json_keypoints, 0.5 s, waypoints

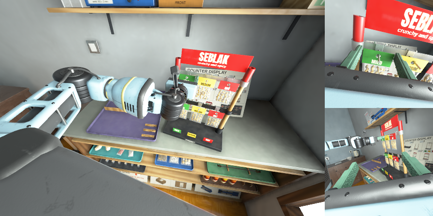R 362 -366 293, 40 90 18, 91 -40 -1, 101. L 585 95 346, 100 -2 0, -2 -100 -1, 74. Base. Head 21 42. Camera 110 30 585, 69 26 -67, 35 -94 0
{"right": {"points": [313.9, -473.7, 271.3, 306.4, -341.4, 293.8, 417.1, -390.3, 293.1]}, "left": {"points": [464.8, 97.5, 346.6, 583.8, 48.0, 346.1, 585.8, 142.0, 346.7]}, "base": [0.0, 0.0, 0.000], "head": [0.362, 0.734]}

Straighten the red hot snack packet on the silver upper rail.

{"left": {"points": [459.4, 97.7, 346.6, 578.4, 47.7, 346.1, 580.4, 142.7, 346.7]}}
